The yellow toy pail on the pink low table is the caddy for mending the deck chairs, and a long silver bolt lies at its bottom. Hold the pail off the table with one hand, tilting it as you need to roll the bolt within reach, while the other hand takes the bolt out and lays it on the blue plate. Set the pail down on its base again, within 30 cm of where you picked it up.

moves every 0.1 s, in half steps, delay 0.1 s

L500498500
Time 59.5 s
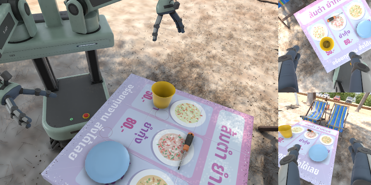C545 R422617350590538479486480403126t500425646i512574647m488574647e363591387 L536600449520594472413503450126t500575645i512426647m488426647e502552472

R500502500 L500502500
R500512500e500514500 L500512500e500514500
R500528500e500528500 L500528500e500530500
R500544500e500544500 L498544499e500544500
R500554500e500552500 L498554499e500552500
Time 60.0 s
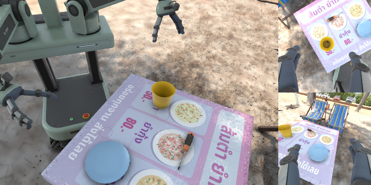C545 R422619350590538479486480403126t500425646i512574647m488574647e363594387 L536602449520594472413503450126t500575645i512426647m488426647e502554472

R498558499e500556500 L498556499e500556500
R498558499e500558500 L500556500e500558500
R498556499e500558500 L500556500e500556500
R500558500e500558500 L500558500e501558498
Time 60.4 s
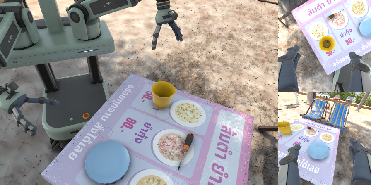C545 R422629350590538479486480403126t500425646i512574647m488574647e363603387 L536612449519594472413503451126t500575645i512426647m488426647e502564472

R501556498e500556500 L500556500e500556500
R501556498e500556500 L500554500e500556500
R500554500e500554500 L498554499e500554500
R500554500e500556500 L498554499e500556500
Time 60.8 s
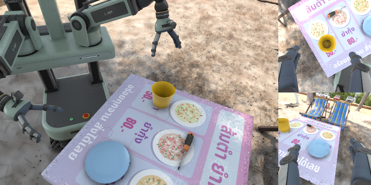C545 R422640349590538479486480403126t500425646i512574647m488574647e363615387 L536623449519594472413503451126t500575645i512426647m488426647e502576472

R500554500e500556500 L498554499e500556500
R500552500e500554500 L500552500e500554500
R500544500e500546500 L500542500e500546500
R498528499e500532500 L500528500e500532500
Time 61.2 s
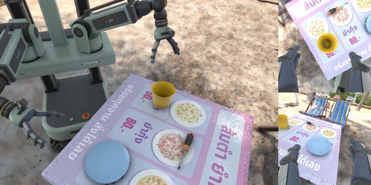C545 R422650350590538479486480403126t500425646i512574647m488574647e363625387 L536632449519594472413503451126t500575645i512426647m488426647e502585472

R498514499
hold
hold
hold
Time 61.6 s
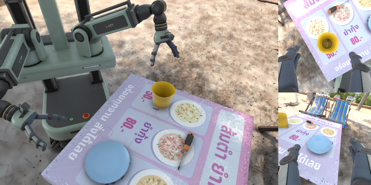C545 R422652349590538479486480403126t500425646i512574647m488574647e363627387 L536635449520594472413503450126t500575645i512426647m488426647e502587472

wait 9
R505500503495494504500t500509500i500491500m500491500 L502504501495506502500
R510504506491488509500t500512500i500488500m500488500 L503508502490510501500
R516506509483480514500t500511500i500489500m500489500 L507512504481516501500
R520508513479474518500t500508499i500490499m500490499 L509514508477520501500
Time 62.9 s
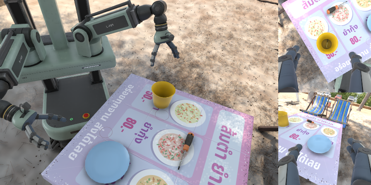C545 R423653350590540481491476403112t500435646i512564647m488564647e364626386 L537636449518593468411501454126t500575645i512426647m488426647e504589475

R522508514477472521500t500507500i500489500m500489500 L510516510472524501500
R523510515476470523500t500506500i500489500m500489500 L511520513469526501500
R525510516476470523500t500506500i500488500m500488500 L513522514468526500500
R525510516476468523500t500507499i500489496m500489496 L514526517468524500500
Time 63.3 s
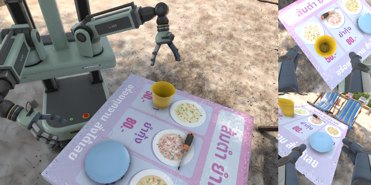C545 R426655353587548489507464407093t500442646i512553647m488553647e368624384 L538639450513588454406495465126t500575645i512426647m488426647e507593482

R525508516474468522500t500508500i500489492m500489492 L515532518468522500500
R523510515474468522500t500508500i500487485m500487485 L514538519468522500500
R525508516474468522500t500509497i500488487m500488487 L514544519466522499500
R525510516476468523500t500509493i500489492m500489492 L513550521466524499500
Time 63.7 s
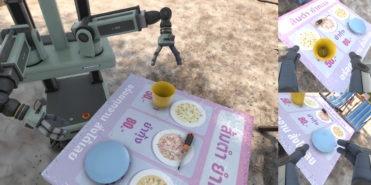C545 R430657356581558496530453417069t500451646i512537639m488537639e374621382 L540644452505577436403489480126t500575645i512426647m488426647e513602492

R525510516476470523500t500509490i500490497m500490497 L513558521466524499500
R525510516476470523500t500512486i500488499m500488499 L512566520466522499500
R525508516474470522500t500511490i500495500m500495500 L511574518466522499500
R525508516474468522500t500508494i500495500m500495500 L507578516467522498500
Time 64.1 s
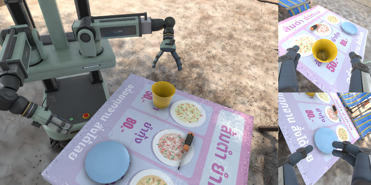C545 R434659359573568501550447432042t500464635i512524631m488524631e381617381 L543653456495563422401487496126t500575645i512426647m488426647e521616501

R525510516474468522500t500506499i500496500m500496500 L507584513468522496500
R525510516473468524500t500505500 L505586507468522496500
R526510519475470525500t500507500i500498500m500498500 L504586505468522496500
R524510518476470523500t500507500 L506584501467522493500
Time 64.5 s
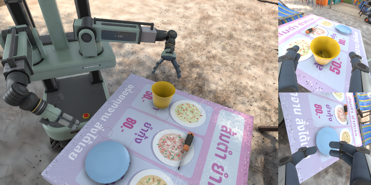C545 R439661362561579502571446454026t500474630i512518631m488518631e392614383 L544669458483544412401490514126t500575645i512426647m488426647e530640508

R524510518476470523500 L508578498469522494500
R525510516477470521500t500500499i500499500m500499500 L509570496471520495500
R522508514479474518500t500503498i500496498m500496498 L509556496474518497500
R516506512482478515500t500501499i500498499m500498499 L509540496479514497500
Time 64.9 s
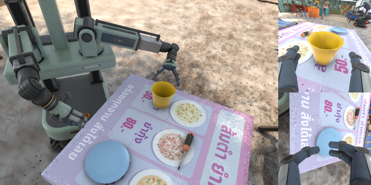C545 R443663365550587500584452475021t500479629i512517631m488517631e401612387 L545682457473527408404497527126t500575645i512426647m488426647e539658510

R509502508t500505498i500497498m500497498 L506524497487510499500
Rt500501501i500502501m500502501
hold
hold
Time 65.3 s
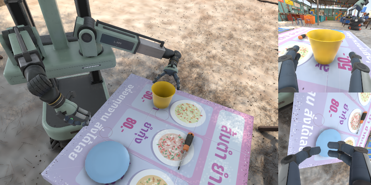C545 R445664366545589498588455485016t500483628i512515630m488515630e403611388 L546686457468520407405500533126t500575645i512426647m488426647e542664510

hold
hold
hold
L499494497
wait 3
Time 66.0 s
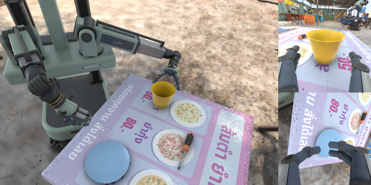C545 R445664366545589498588455485018t500482629i512517630m488517630e403611388 L546685457468520407405500533126t500575645i512426647m488426647e542664510

L500498500
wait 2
L492508482
L484518463501500498500
L478522442
L474520433
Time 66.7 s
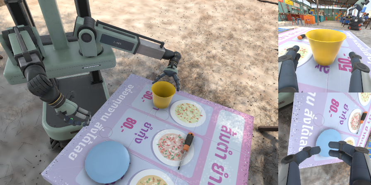C545 R445664366545589498588455485018t500482629i512517630m488517630e403611388 L544687453468521408406500533126t500575645i512426647m488426647e540665506

L475514431
L477510439
L481506448
L485504457
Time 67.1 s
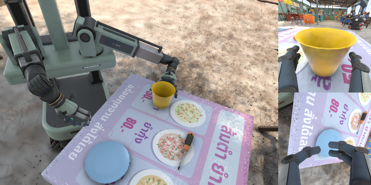C545 R445664366545589498588455485018t500482629i512517630m488517630e403611388 L540690442468521408406500533126t500575645i512426647m488426647e536667497

L491500472
hold
hold
L498498499t500495500i500506500m500506500
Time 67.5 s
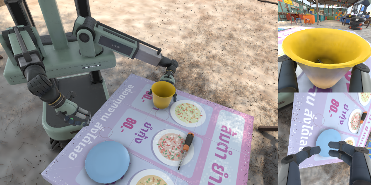C545 R445664366545589498588455485018t500482629i512517630m488517630e403611388 L539691437468521408405500533126t500575645i512426647m488426647e535667494

Lt500488500i500512500m500512500
Lt500488500i500512500m500512500
Lt500490500i500511500m500511500
Lt500493500i500502500m500511500
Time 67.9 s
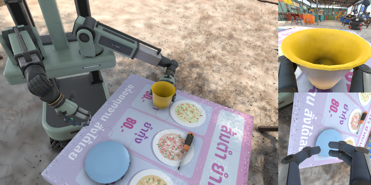C545 R445664366545589498588455485018t500482629i512517630m488517630e403611388 L539691437468521408405500533111t500565646i512437647m488437647e535667494

Lt500506500i500498500m500511500
Lt500502501i500503501m500500501
Lt500496502i500507501m500502501
Lt500487503i500510501m500503501
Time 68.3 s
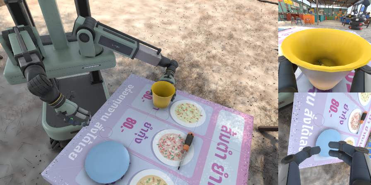C545 R445664366545589498588455485018t500482629i512517630m488517630e403611388 L539691437468521408405500533111t500568645i512437647m488442647e535667494

Li500508501m500505500
Lt500489501i500511501m500508500
Lt500491501i500512501
Lm500509501
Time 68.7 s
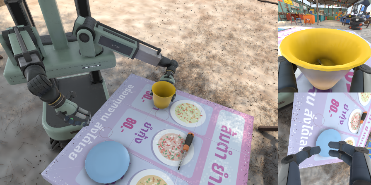C545 R445664366545589498588455485018t500482629i512517630m488517630e403611388 L539691437468521408405500533105t500562646i512439646m488442647e535667494

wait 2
R505502503495494504500 L500476500
R510504506488488509500 L499456497
R516506512482480515500 L493438484498502495500
R519508515479474518500 L486436467493504487500
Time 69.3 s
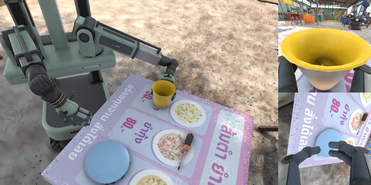C545 R446664367542591496590458490018t500482629i512517630m488517630e406611390 L539687437468521408405501533104t500562646i512440647m488443647e535662493

R522510517477470521500 L480446450488506480500t500491501i500512501m500508500
R524510518476468523500 L474460435485508473500
R526510519474468522500 L470474426483508470500
R526510519474468522500 L468482418482508467500
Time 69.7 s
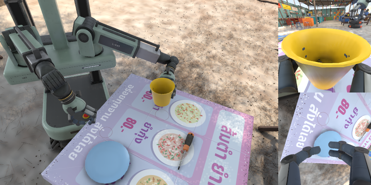C545 R449666369533594491594467509018t500482629i512517630m488517630e413611394 L536679430467519408407512535103t500562646i512440646m488443647e532658488

R525512521474470522500 L467488415482508467500
R525512521473470524500 L467490415482510467500
R526512519473470524500 L467492415480510466500
R526510519474468522500 L467492415480510466500
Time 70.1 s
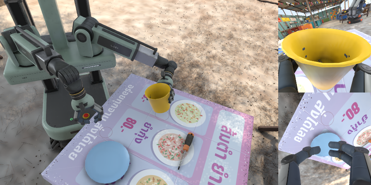C545 R453668373523596482594483530018t500482629i512517630m488517630e421612401 L531676416466516407413533538103t500562646i512441646m488444646e528657476

R524510518476468523500 L467492415480508466500
R523512520476468523500 L467492415480508466500
R523512520473470524500 L466492417482510467500
R525512521474468522500t500505500i500495500m500495500 L467492415482510467500
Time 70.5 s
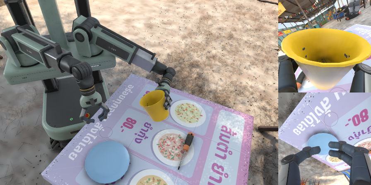C545 R458671376513594469586504550018t500482629i512517630m488517630e430615411 L524675400463512408426557537103t500562646i512441646m488444646e524658462

R525512521474468522500 L467490415480510466500
R525512521474468522500i500495500m500495500 L467490415480508466500
R523514520474470522500t500503500i500495500m500495500 L467492415480508466500
R523512520474470522500t500503500i500495500m500495500 L465490414482508467500
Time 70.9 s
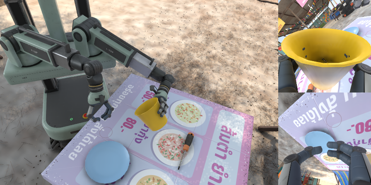C545 R462673379508590458575522562009t500486629i512512630m488512630e435618417 L519674387460510409439572534103t500562646i512441646m488444646e522659452

R527512517474470522500t500503500i500495500m500495500 L467492415482510467500
R533514511476470523500t500504500i500495500m500495500 L466490417482510467500
R553516486481476517500t500504500i500496500m500496500 L467492420482510467500
R575518460487484511500t500504500 L470492423481508469500
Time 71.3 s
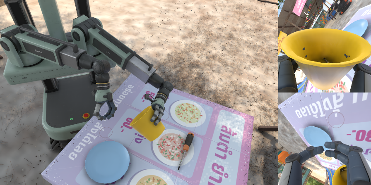C545 R467675382505583445557543570000t500490629i512506631m488506631e443624426 L513673371456508410459587527103t500562646i512441646m488444646e519659436

R579516445t500499500i500499500m500499500 L474492433483506472500
R568514449t500504498i500496498m500496498 L480492445488504477500
R542508466t500510493i500491495m500491495 L486494464
Rt500516488i500486491m500486491 L494496483497502494500
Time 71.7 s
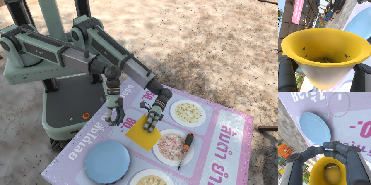C545 R478678374505581441552548570000t500492629i512504630m488504630e453627420 L509672360454507411473594521103t500562646i512441646m488444646e518659429

Rt500514489
Rt500507496i500495497m500495497
R500498500t500501500i500499500m500499500
Rt500499501i500501501m500501501
Rt500497501i500503501m500503501
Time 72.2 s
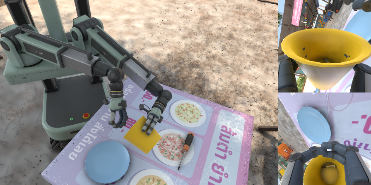C545 R481679372505581441552548570000t500496627i512501629m488501629e455627418 L508672358454507412476595520103t500562646i512441646m488444646e518659427

Rt500497501
R498496499t500498500
Rt500499500
hold
Rt500504499i500497499m500497499
Rt500510494i500492495m500492495
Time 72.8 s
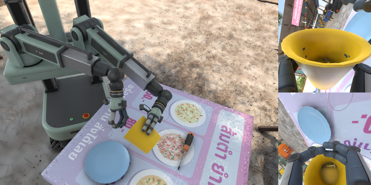C545 R481678372505581441552548571000t500493628i512504630m488504630e455627418 L508672358454507412476595520103t500562646i512441646m488444646e518659427

Rt500512492i500490493m500490493
Rt500507495i500494496m500494496
Rt500501499i500498499m500498499
Rt500497502i500501501m500501501
Rt500497502i500502501m500502501
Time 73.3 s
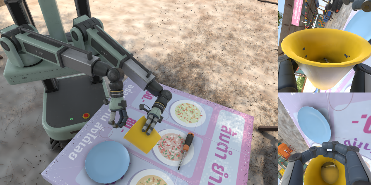C545 R481678372505581441552548571000t500496627i512502629m488502629e455627418 L508672358454507412476595520103t500562646i512441646m488444646e518659427

R512502491 L496494503496500495500
R534508476498502499500 L495488504489500487500
R547510465497502501500 L492482507484500480500
R544508467495502504500 L492480507481500476500
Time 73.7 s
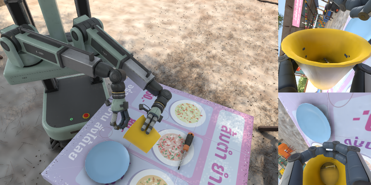C545 R484679370505581441553548570000t500494628i512504630m488504630e457628417 L508671359454505411480597516103t500562646i512441646m488444646e517659427

R530502475495504504500 L491480509481500476500
R517498486495504504500 L488482509480500478500
R507498495496504503500 L488482509482500479500
R501498498496504503500t500500501 L488484509484500480500
